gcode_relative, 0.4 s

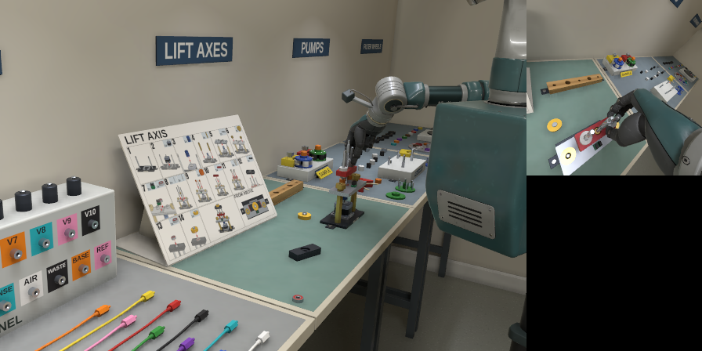R 578 -189 168, 9 16 -98, 88 -48 0, 14, tips 14 32 124, 24 61 126, 6 61 125, -10 43 56, -22 42 51. Base. Camera -417 836 504, 78 -57 -27, -58 -81 5

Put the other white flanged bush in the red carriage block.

G91 G1 X-0.1 Y-0.1 Z-6.9 A0.0 B0.0 C0.0 S0.0
M100 (thumb) -1.3 -6.7 1.8
M100 (index) 0.4 4.7 1.2
M100 (middle) -0.7 3.0 1.6
